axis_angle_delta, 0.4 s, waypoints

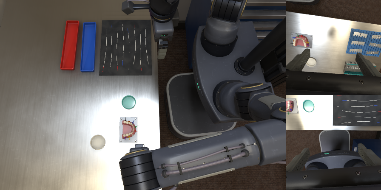R 375 -5 291, 0 0 -100, 0 -100 0, 110. L 471 379 223, 1 4 -100, 5 100 4, 105. Camera 461 345 860, -3 -29 -96, -99 10 0

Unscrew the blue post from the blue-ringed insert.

right position: -1.2 -7.8 0.1; rotation: 0.67 -0.51 -0.54 0.1
left position: -0.5 -7.0 -4.2; rotation: 0.63 -0.14 -0.77 16.9; gripper: 3.6
